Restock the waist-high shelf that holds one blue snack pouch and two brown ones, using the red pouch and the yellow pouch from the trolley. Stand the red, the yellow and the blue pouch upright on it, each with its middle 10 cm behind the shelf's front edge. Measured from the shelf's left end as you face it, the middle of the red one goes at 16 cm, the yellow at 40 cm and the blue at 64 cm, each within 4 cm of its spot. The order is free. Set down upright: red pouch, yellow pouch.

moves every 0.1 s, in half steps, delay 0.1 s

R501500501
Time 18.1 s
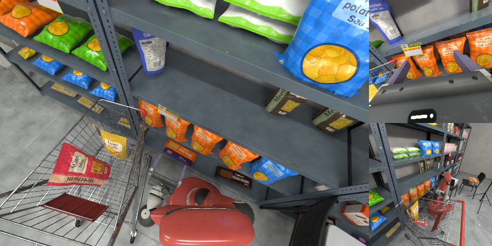C560 R504688305537507593592510463110e569677251

R501496501
R501484501e499484501
R501468501e499466501
R501456501e499456501
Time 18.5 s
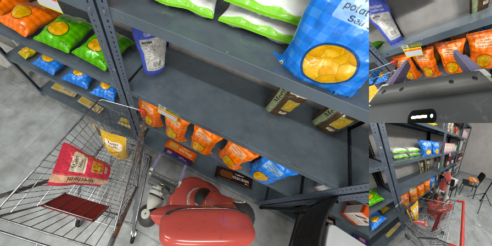C560 R504686305537507593592510463110e569676251

R501448501e500456500
R500448503e500458500
R501454501e499458501
R501458501e499458501
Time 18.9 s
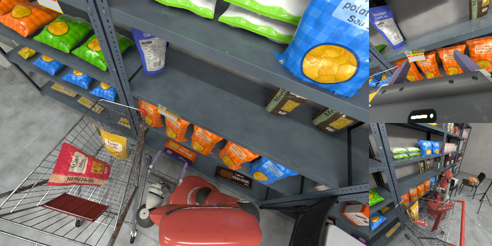C560 R504675305537507593592510463110e569667251

R503460503e499458501
R503460503e499458501
R501460501e497458500
R501458501e497458500
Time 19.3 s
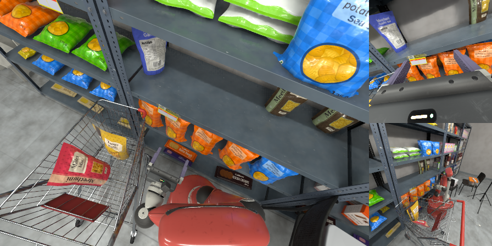C560 R504666305537507593592510463110e569658251

R500462503e499458501
R500474503e497458503
R501488501
hold
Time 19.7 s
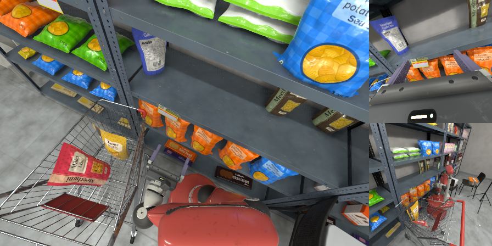C560 R504660305537507593592510463110e569649251

hold
hold
hold
R498496513502500509500e498502491
R493492528508498517500e495502486
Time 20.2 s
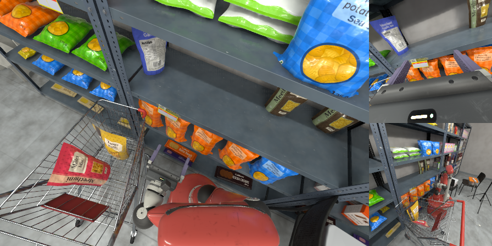C560 R504660305537507593592510463110e569648251

R486486550514498533500e492502485
R481480568520496549500
R476474587527494562500
R473472601529492571500
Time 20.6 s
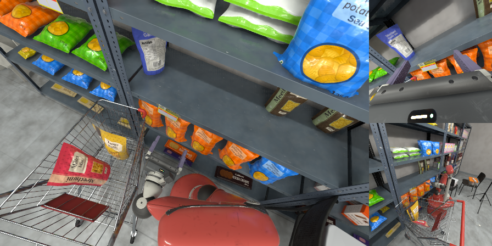C560 R501657314534506594588534466110e567649248

R471472608529492576500
R468470608529492579500
R467468606526490579500
R469468606526488579500
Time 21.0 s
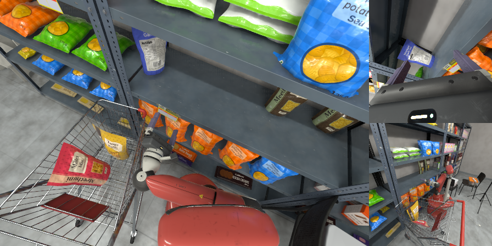C560 R495651336527502596556581482110e562647253

R472470606525488580500
R469470606523488582500
R467470606522486580500
R468470605519486580500
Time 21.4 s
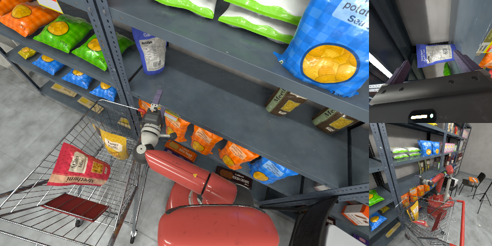C560 R488644358520498598502600502110e555645262

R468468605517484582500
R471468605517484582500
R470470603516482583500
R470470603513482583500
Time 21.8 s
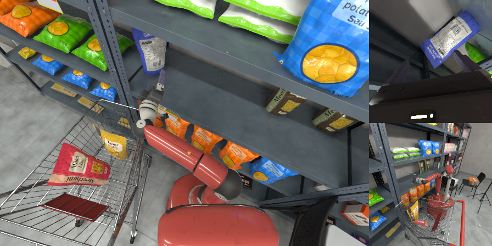C560 R481638381512494599445583511110e547645275

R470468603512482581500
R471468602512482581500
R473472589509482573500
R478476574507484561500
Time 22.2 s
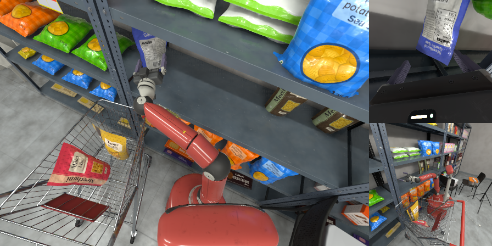C560 R474632403504490599407536508110e540647291

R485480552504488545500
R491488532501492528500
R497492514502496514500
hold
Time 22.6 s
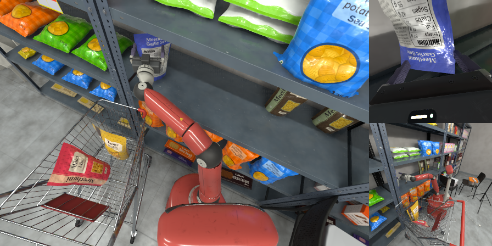C560 R471628415500489599400502500110e536650300

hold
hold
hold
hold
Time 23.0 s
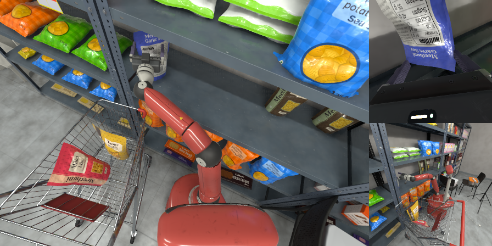C560 R470628416499488599400500499110e536650301

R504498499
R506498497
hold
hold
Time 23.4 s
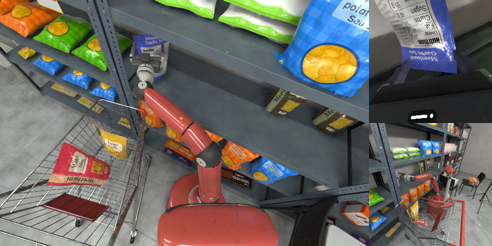C560 R471628416499488599400500499110e536650301

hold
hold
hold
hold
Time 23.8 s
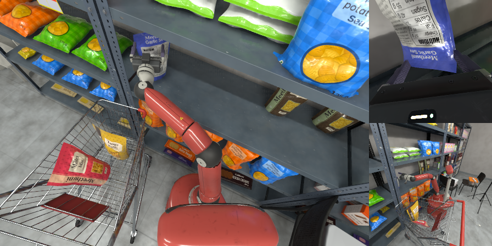C560 R471628416499488599400500499110e536650300

hold
R499498490
R497498481
R484496482
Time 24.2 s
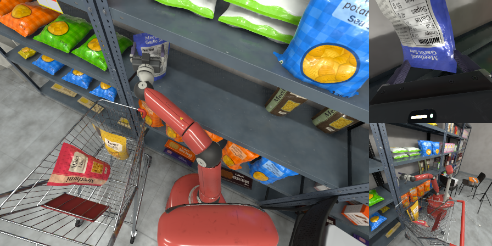C560 R470628415499488599400500499110e536650300

R475496493
R482500516500504500500
R497500535500508500500
R504498537500508500500
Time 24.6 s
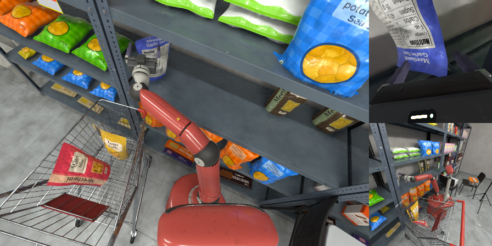C560 R466628415500488599400500500110e533651302

R504498526
R505496512
R504496504500502500500
hold
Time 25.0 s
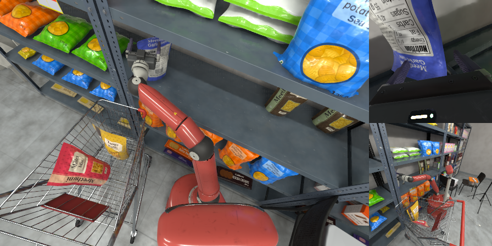C560 R467628421504488599400500504110e530654307

hold
hold
hold
hold
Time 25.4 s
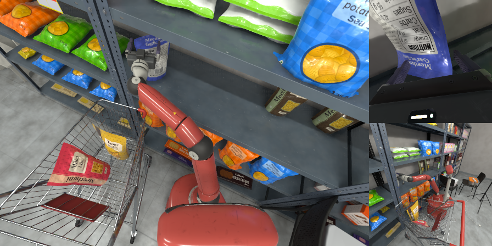C560 R466628421505488599400500505110e529654308

hold
hold
hold
hold
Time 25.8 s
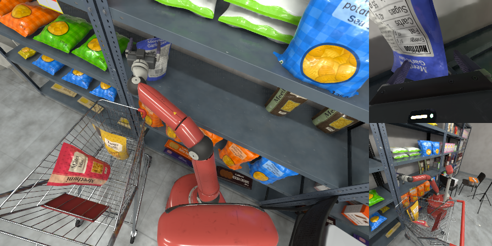C560 R466628421505488599400500505110e529654308

hold
hold
hold
hold
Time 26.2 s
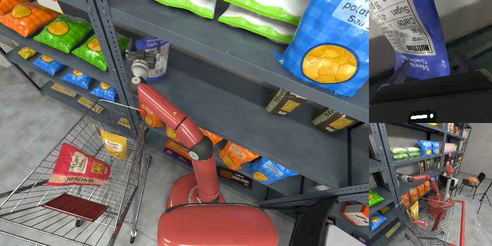C560 R466628421505488599400500505110e529654308

R511498501500510500500
R521500505499522501497
R527500508496534501500
R531500507496542501478
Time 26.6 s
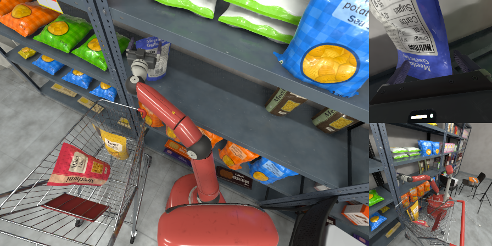C560 R468628421512489599401500512109e527656310

R528500504499540501500
R525500501500532500473
R521498500500524500500
R514498498501516501460
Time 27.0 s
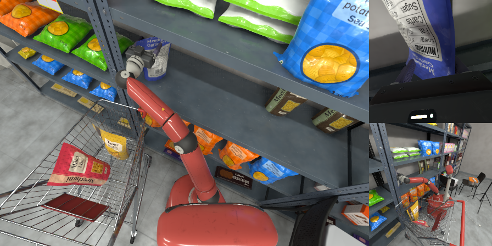C560 R474628423538491592408500539073e515665317

R507498499501508501460
R506498497500504500460
R504498499500502500490
R503498500500500500490
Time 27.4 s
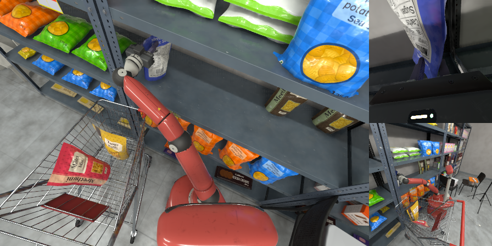C560 R475628423546491589411500546023e510669320

R504498499500498500494
R504498499500498500492
R503498497500500500495
R501500499
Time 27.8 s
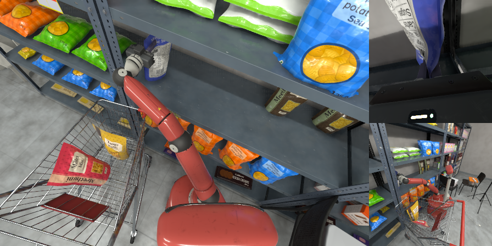C560 R475628423545491589411500545008e511669320

hold
hold
hold
hold
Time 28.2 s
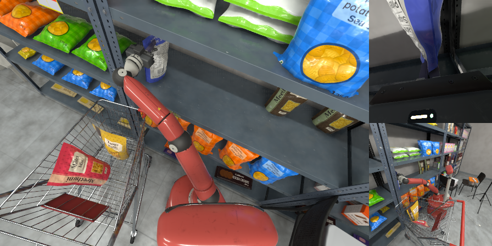C560 R475629423545491589411500546002e510669320

hold
hold
hold
hold
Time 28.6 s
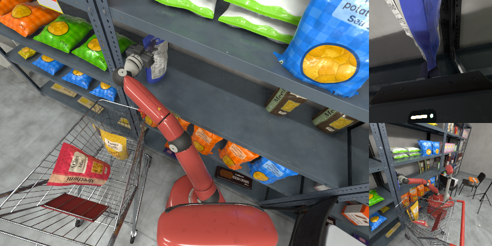C560 R475629423545491589411500546002e510669320

hold
hold
hold
hold
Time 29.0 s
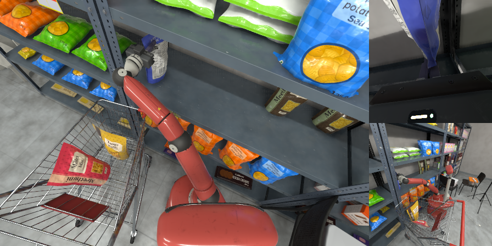C560 R475629423545492589411500546002e510669320

hold
hold
hold
R503496497
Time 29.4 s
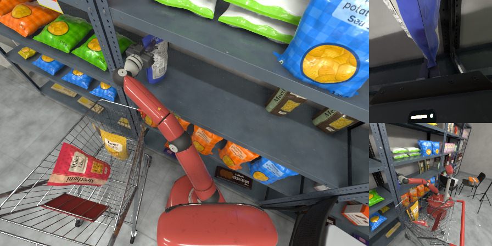C560 R475629423545491589411500546002e510669320

R502490493
R501480486503498500500
R501468477503496500500
R500458470500494500500
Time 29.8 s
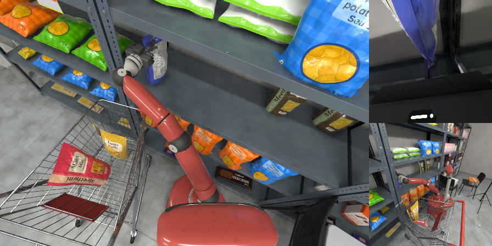C560 R475627422545491589411500545002e510669319

R500460473500496500500
R499472482
R502486493
hold
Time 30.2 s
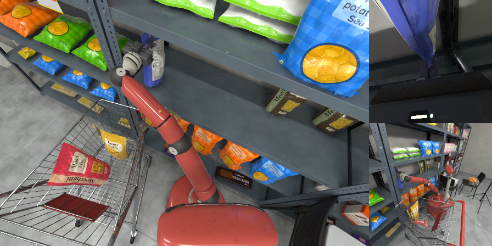C560 R474620417543492590410500543002e509668317

R506496497503498500500
hold
hold
hold
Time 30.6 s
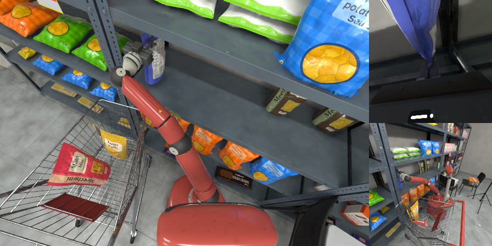C560 R475620417542491590409499542002e510667316

hold
R501496499501500499500
hold
hold
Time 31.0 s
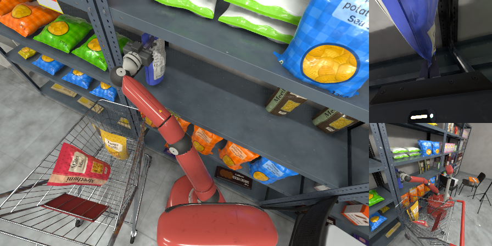C560 R474620417542491590409500542002e510667316

hold
hold
hold
hold
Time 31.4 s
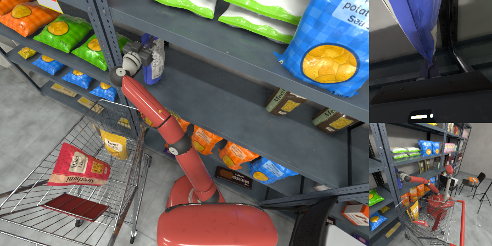C560 R474620417542491590409500542002e510667316

hold
hold
hold
hold
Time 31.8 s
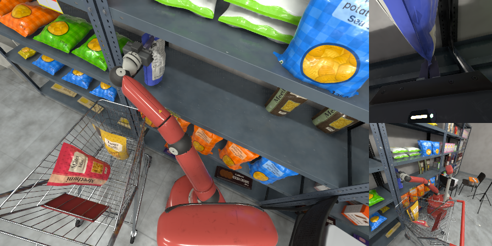C560 R474620417542491590409500542002e510667316

hold
hold
hold
hold
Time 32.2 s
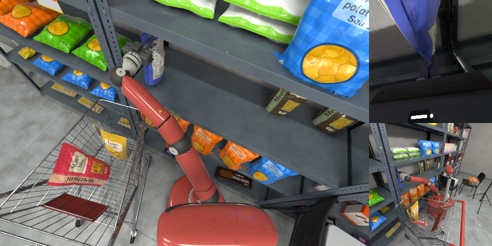C560 R474620417542491590409500542002e510667316

hold
hold
hold
hold
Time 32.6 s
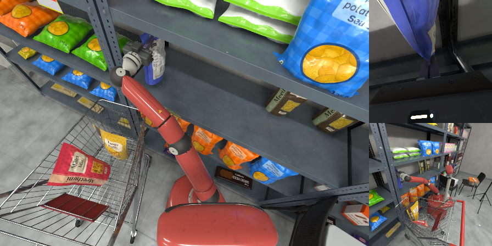C560 R474620417542491590409500542002e510667316

hold
hold
hold
hold
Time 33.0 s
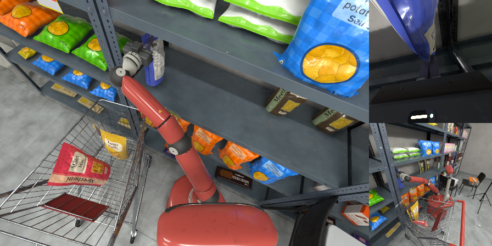C560 R474620417542491590409500542002e510667316

hold
hold
hold
hold
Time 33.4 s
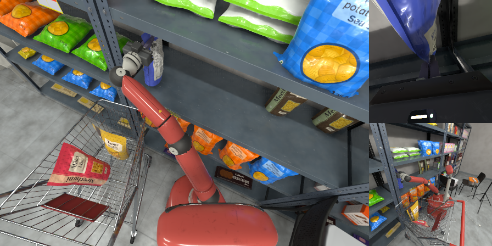C560 R474620417542491590409500542002e510667316

hold
hold
hold
hold
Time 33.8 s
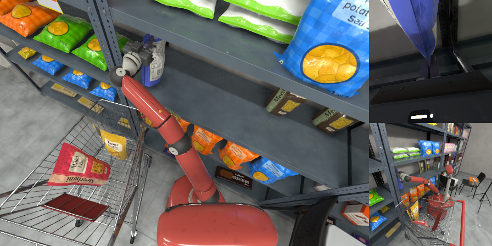C560 R474620417542491590409500542002e510667316

hold
R504496499
hold
hold
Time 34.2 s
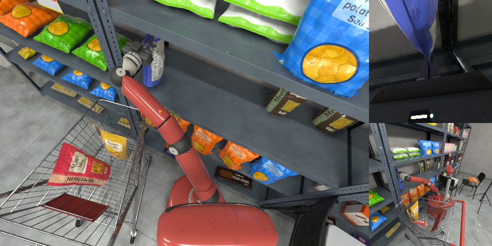C560 R474620417542491590409500542002e510667316

hold
hold
hold
hold
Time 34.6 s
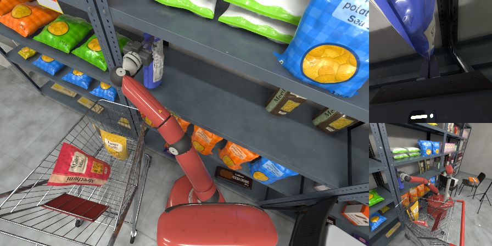C560 R474620417542491590409500542002e510667316

hold
hold
hold
hold
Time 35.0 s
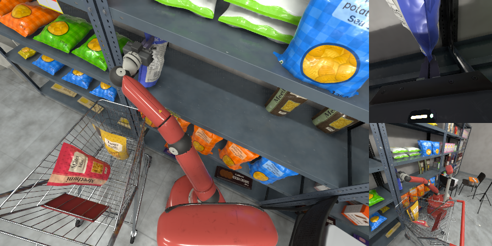C560 R474620417542491590409500542002e510667316

hold
hold
hold
hold
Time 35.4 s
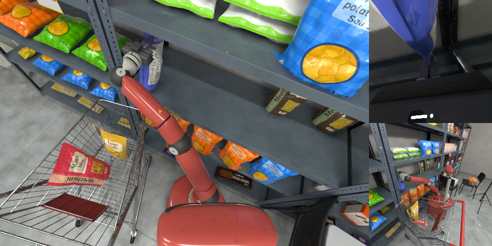C560 R474620417542490590409500542002e510667316

hold
hold
hold
hold
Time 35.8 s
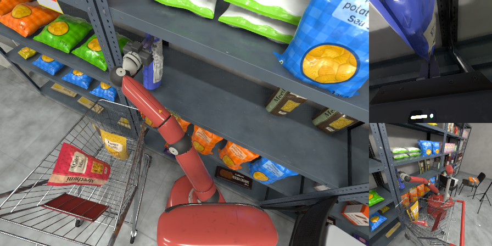C560 R474620417542491590409500542002e510667316

hold
hold
hold
hold
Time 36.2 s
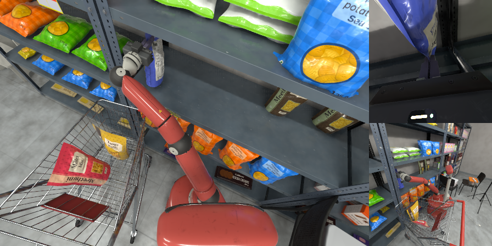C560 R474620417542491590409500542002e510667316

hold
hold
hold
hold
